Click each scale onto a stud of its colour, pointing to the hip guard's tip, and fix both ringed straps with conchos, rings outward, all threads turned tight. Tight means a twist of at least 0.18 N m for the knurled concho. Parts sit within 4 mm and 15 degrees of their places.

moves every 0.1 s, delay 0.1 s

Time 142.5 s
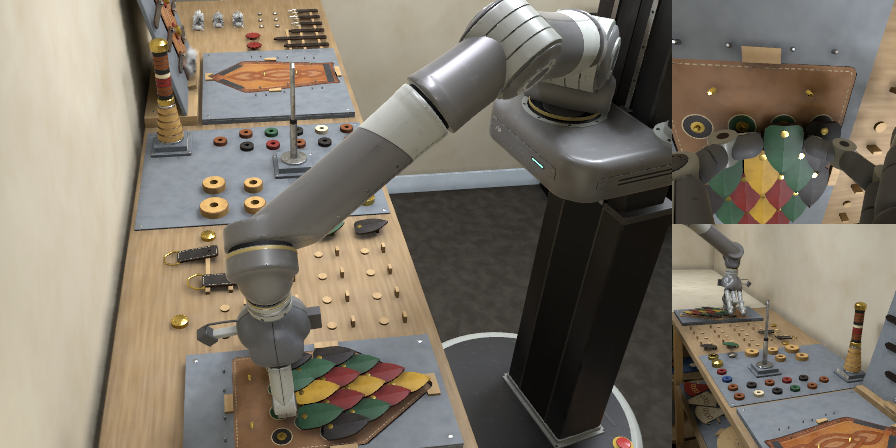C536 R482709436507599514485487598041t500467658i530622660m500531661r470623659e554590465

R488494521500500494500
R486500524500501493500
R493507513
R500511502
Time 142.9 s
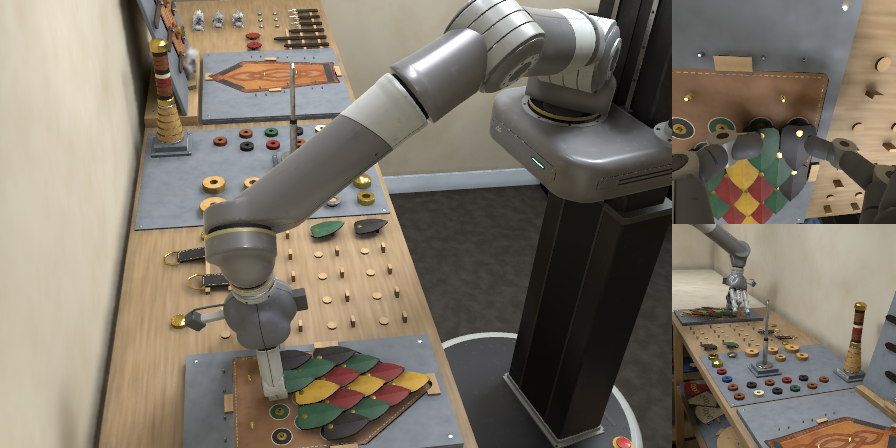C536 R478708443514598514485488598041t500467658i530624657m500531661r470624657e547591469

R502513498
R501517500
R501520502
R501519503t500495505
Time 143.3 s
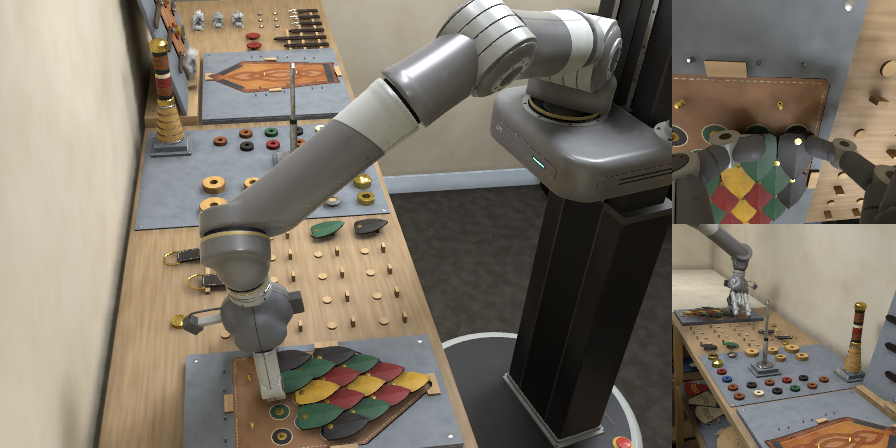C536 R478710442514598512485490598037t500471653i530625657m500531660r470624657e546592469

R500519504t500494507m500499500
R500518504t500493509
Rt500492510m500498501
Rt500491510
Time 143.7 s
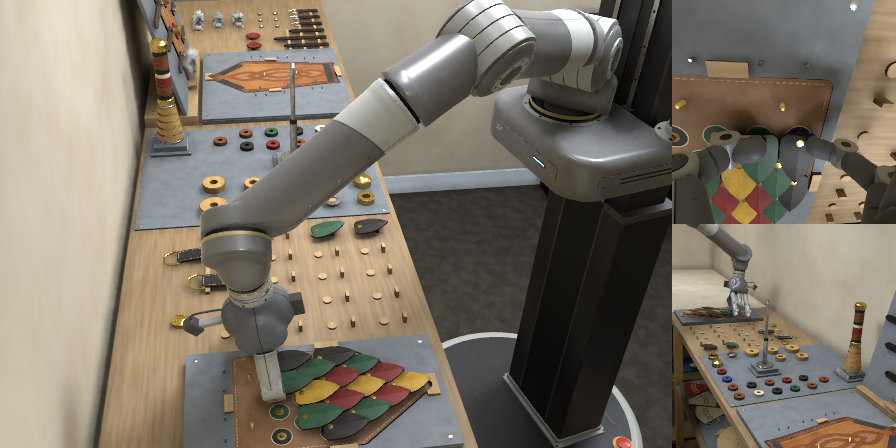C536 R478710442513599511485491598037t500471652i530625657m500532659r470624657e546592469

R500511504t500490511
R500498504t500489511m500498501
R502488509504500500500t500489511
R504482517502499501500t500490508m500501500
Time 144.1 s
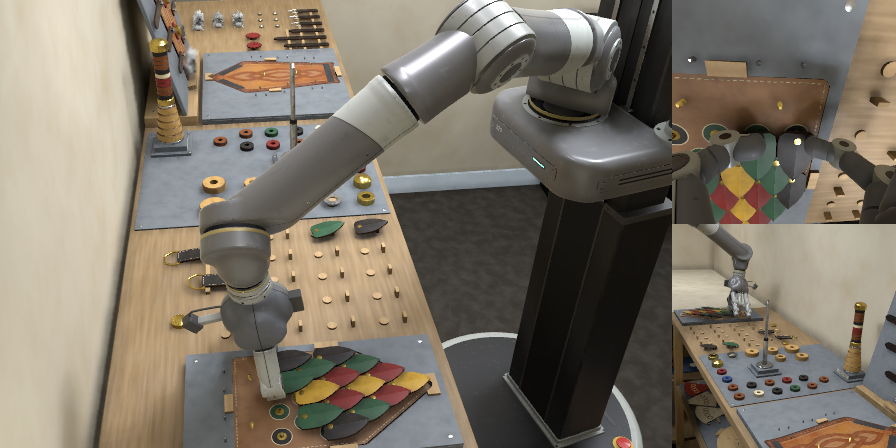C536 R478708444514598512485490598040t500467660i530625657m500530660r470624657e547589470

R507483529501498502500t500496503m500501500
R508490543500498502500t500504496e511470508
R509497551500498501500t500507494
R509499554500497501500t500506494
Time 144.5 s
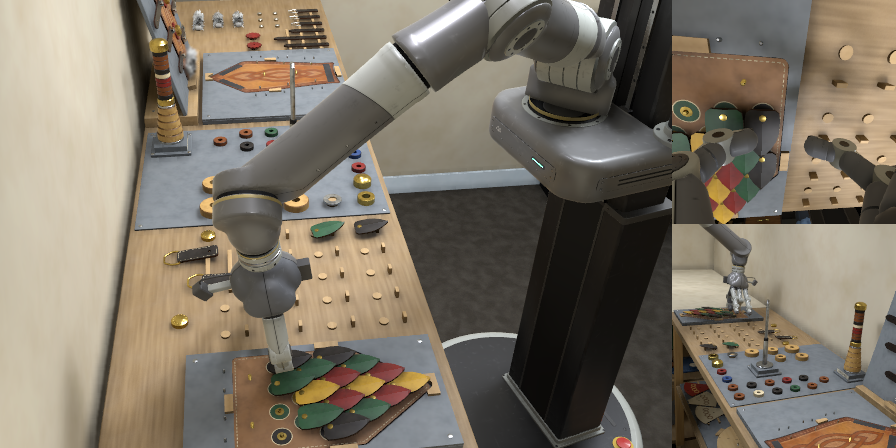C536 R481703458511599512482490598045t500463663i530625657m500531660r470624657e551576474

R510500554499497502500
R510500553499498502500
R510500552499498502500
R509500553499497502500
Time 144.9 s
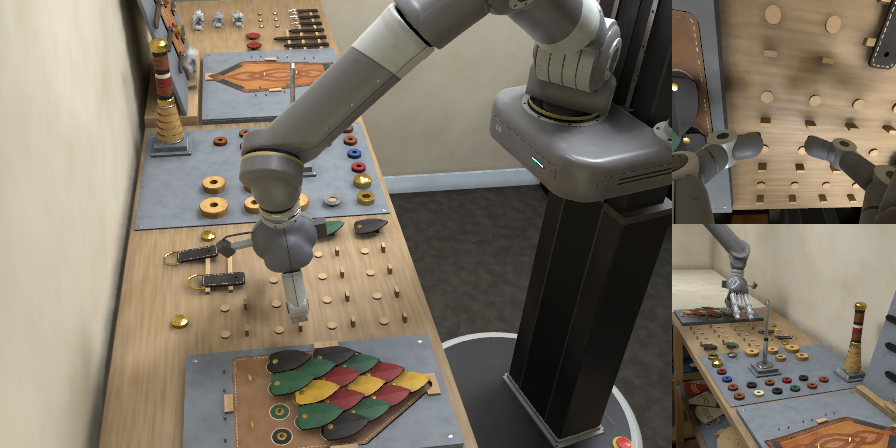C536 R485703482508599511479491597040t500467658i530625657m500531660r470624657e551565483

R509500553499497502500
R509500553500497502500
R510500552500498502500
R510500552499498502500
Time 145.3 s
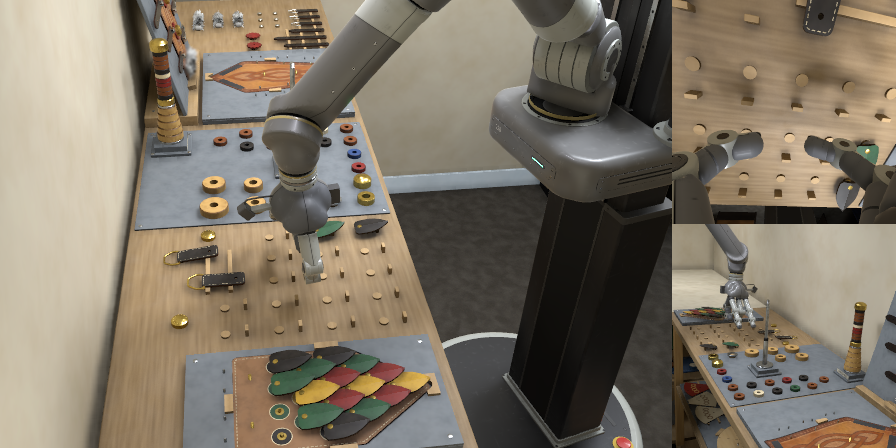C536 R489703505504600509474492596040t500467658i530625657m500531660r470624657e549557495

R509500553499498502500
R509500553500498502500
R509501546500498502500
R508503537499498502500
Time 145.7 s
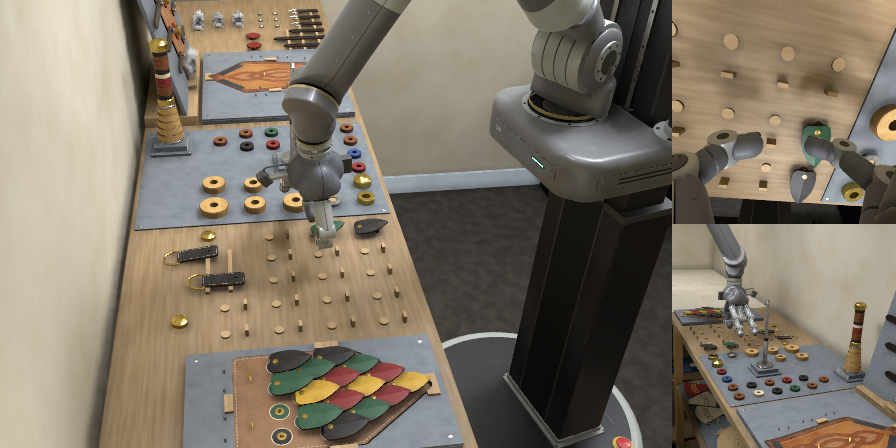C536 R494703528500600508472493596040t500467658i530625657m500531660r470624657e546551508

R504503524
R502502511
hold
hold
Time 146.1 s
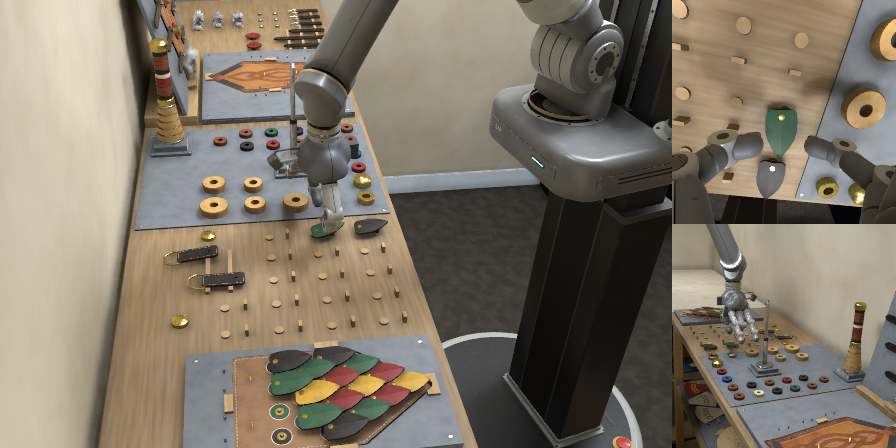C536 R495704536499600506470494595040t500467658i530625657m500531660r470624657e544550514

hold
R498510500501500497500
R496520499502501495500
R497521498502501496500
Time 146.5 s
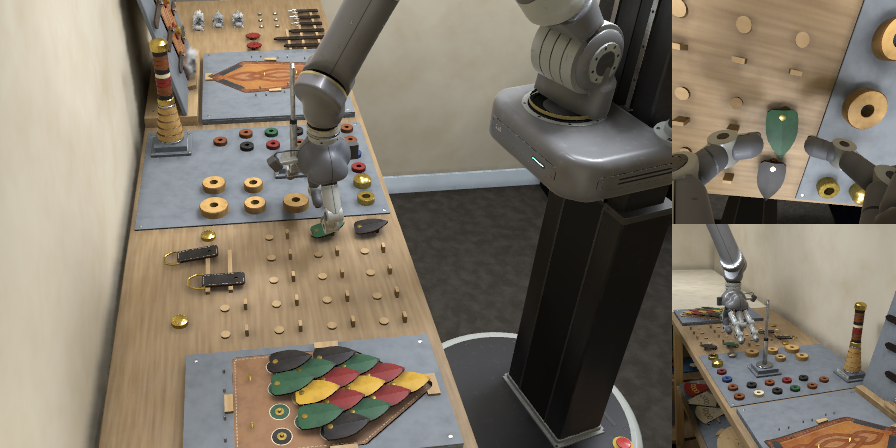C536 R495707536502600508470493595040t500467658i530625657m500531660r470624657e540555511

R499516499
R501509500
R500505501
R499503500
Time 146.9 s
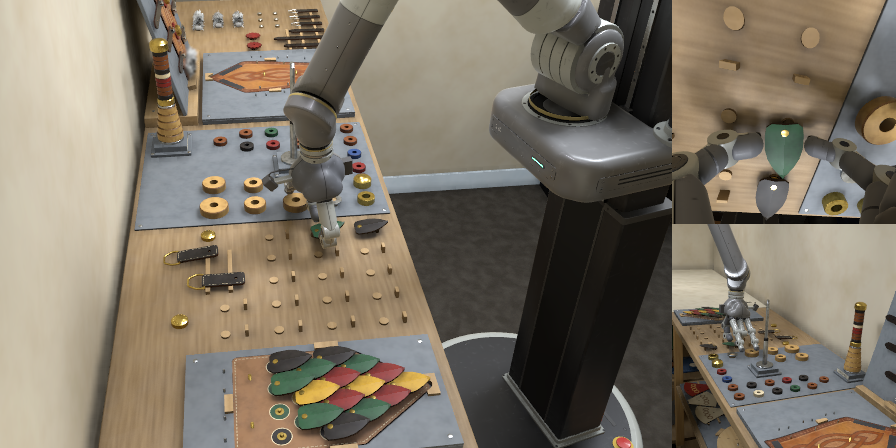C536 R495713536504600509471493595040t500467658i530625657m500531660r470624657e537559510

R500501500
hold
hold
Rt500506500m500496500
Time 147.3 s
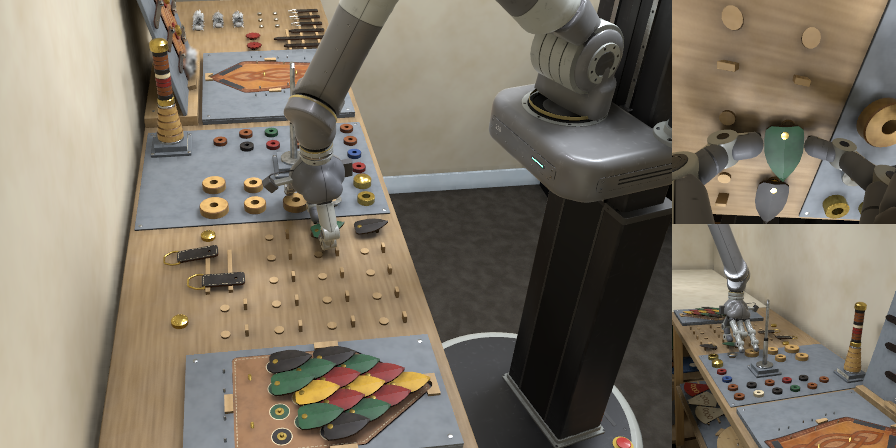C536 R494713536504600509471493595040t500467658i530625657m500531660r470624657e536559510

Rt500507500m500495500
Rm500495500
Rt500499500m500499500
Rt500499499i500497503m500497498r500497503
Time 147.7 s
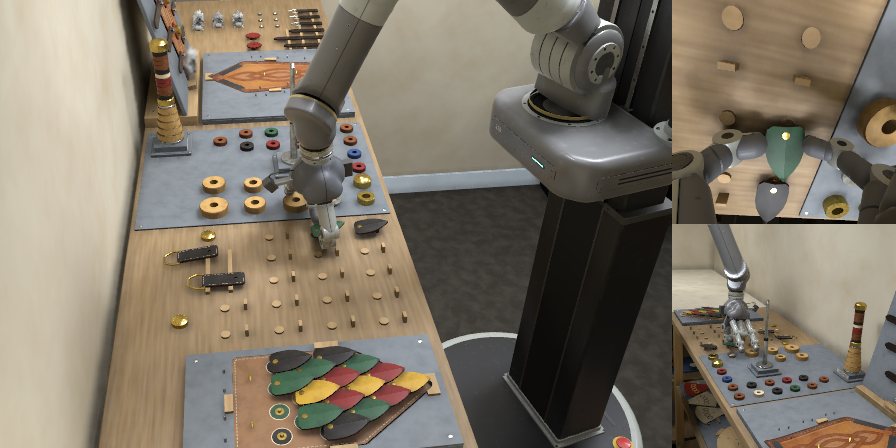C536 R494713536504600509471493595034t500472658i530625657m500529661r470624657e536559510

R500500500i500495505r500496504
R500499500t500501499i500494505r500495505
R500497500r500494505
R500494499i500498502m500498500r500498502
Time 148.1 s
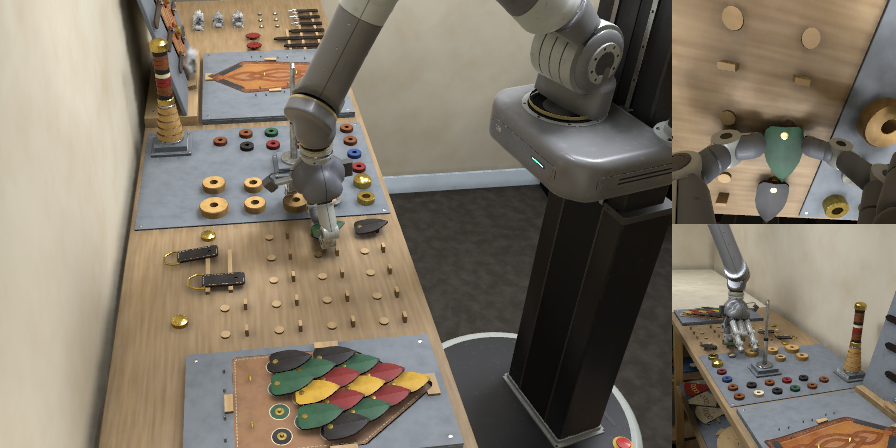C536 R494713536504600509471493595034t500470658i530620661m500527660r470620661e537558510

R499484495i500496503
R499474489r500500499
R498477472i500498501r500500499
R496486457i500499500r500499500
